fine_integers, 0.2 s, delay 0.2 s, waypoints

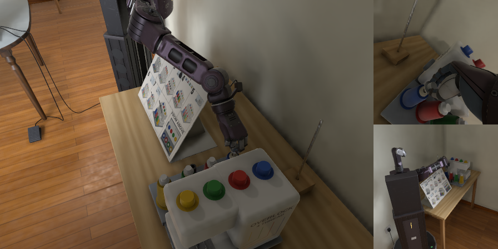R 526 -601 180, 3 -2 -100, 71 -70 3, 10, tips 13 27 104, 20 51 105, 6 49 105, -9 36 47, -18 35 42. Base. Camera 544 -1100 769, -22 66 -72, 96 29 -2
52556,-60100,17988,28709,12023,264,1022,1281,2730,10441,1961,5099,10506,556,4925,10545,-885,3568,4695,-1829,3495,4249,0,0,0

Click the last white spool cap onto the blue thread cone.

52442,-60242,17114,28410,11909,-722,0,1481,4930,9641,1761,3899,10106,456,3925,10045,-903,3587,4668,-1772,3416,4310,5,22,2
